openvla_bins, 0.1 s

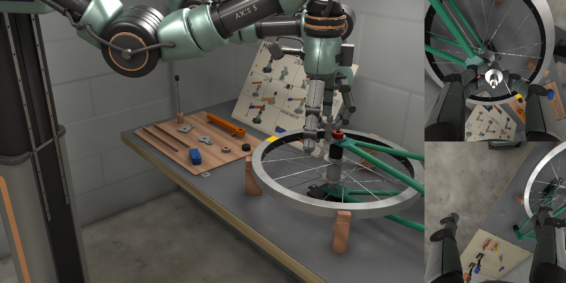R 169 -29 740, 2 90 44, 32 -42 85, 126, tips 0 -75 146, 12 74 147, -12 74 147. L 277 -45 1078, 2 90 44, -100 3 0, 21, tips 0 19 145, 12 -19 146, -12 -19 146. Base. Camera 1461, -2 -90 -44

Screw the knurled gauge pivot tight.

128 128 128 128 128 128 255 128 128 128 128 128 128 128 128 128 128 128 128 129 166 147 13 128 128 128 128 128 128 128 128 128 128 128 128
